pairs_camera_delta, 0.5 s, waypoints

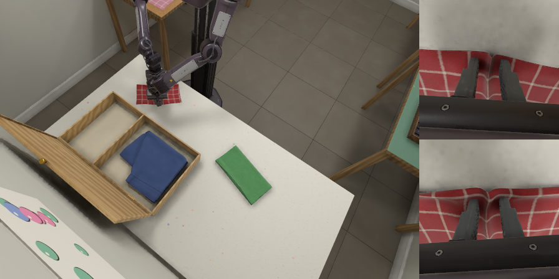R -319 -325 1441, -6 54 84, 98 -11 15, 25. L -305 -228 1398, -11 29 95, -98 10 -15, 25. Base. Camera 1208, 9 -42 -90

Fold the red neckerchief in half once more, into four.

R: position x=+0 y=+1 z=+2 grip=-7 | L: position x=+1 y=+1 z=+3 rotation rx=+0.5 ry=-0.1 rz=+0.1 grip=-7 | base forward=+0 left=+0 turn_left=+0.0
